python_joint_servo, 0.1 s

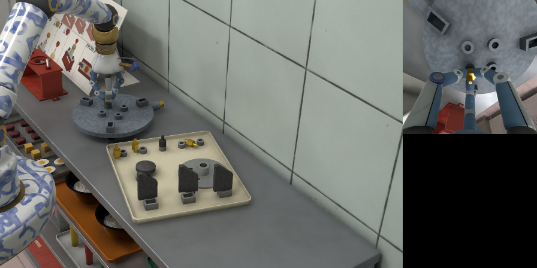R joints -28 48 -5 75 5 58 -156, 573 234 73, 0 0 -100, -100 4 0, 12, tips 0 -13 146, 12 8 146, -12 7 145. Torso joints 527. Base. Camera -469 -1195 1040, 60 60 -53, 72 -69 4
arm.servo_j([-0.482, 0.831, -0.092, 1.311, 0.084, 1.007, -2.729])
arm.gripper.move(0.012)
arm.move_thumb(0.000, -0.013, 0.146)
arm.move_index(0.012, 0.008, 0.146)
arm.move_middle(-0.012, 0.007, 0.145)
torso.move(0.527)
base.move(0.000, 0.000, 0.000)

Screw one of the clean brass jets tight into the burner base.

arm.servo_j([-0.532, 0.837, -0.179, 1.317, 0.163, 1.004, -2.327])
arm.gripper.move(0.000)
arm.move_thumb(0.000, 0.006, 0.135)
arm.move_index(-0.012, -0.007, 0.128)
arm.move_middle(0.011, -0.006, 0.129)
